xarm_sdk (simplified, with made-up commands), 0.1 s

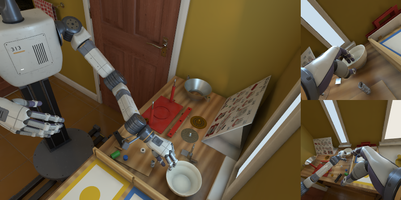R 542 -98 1228, -6 78 -62, 99 12 5, 96, tips 15 -12 123, 21 106 124, 4 106 125, -13 107 122, -28 104 102. L 812 201 912, 46 10 -88, -86 -18 -47, 24, tips 15 -28 124, 23 -66 126, 6 -67 125, -10 -40 66, -21 -39 60. Base. Camera 1022 -182 1686, -48 54 -69, 69 72 8
right.set_servo_cartesian([542.3, -98.0, 1227.8, 175.7, -51.2, 100.1])
right.set_gripper_position(850)
right.move_thumb(14.9, -12.0, 123.1)
right.move_index(21.1, 105.6, 124.2)
right.move_middle(3.9, 106.3, 125.3)
right.move_ring(-12.6, 106.7, 121.6)
right.move_little(-28.1, 104.4, 102.2)
left.set_servo_cartesian([811.6, 200.7, 912.3, -151.9, 0.2, -78.2])
left.set_gripper_position(210)
left.move_thumb(14.9, -27.6, 124.4)
left.move_index(23.4, -66.2, 125.7)
left.move_middle(6.0, -66.5, 125.2)
left.move_ring(-9.9, -40.0, 66.4)
left.move_little(-21.3, -38.6, 59.9)
base.move(0.0, 0.0, 0.0)

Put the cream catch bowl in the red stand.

right.set_servo_cartesian([542.8, -98.2, 1227.6, 175.8, -51.2, 100.1])
left.set_servo_cartesian([821.0, 201.6, 896.4, -151.7, 0.4, -78.2])
left.set_gripper_position(153)
left.move_thumb(14.9, -32.6, 124.4)
left.move_index(23.4, -61.1, 125.7)
left.move_middle(6.0, -61.5, 125.2)
left.move_ring(-9.9, -40.2, 66.7)
left.move_little(-21.1, -38.6, 60.0)
base.move(0.0, -0.2, 0.0)
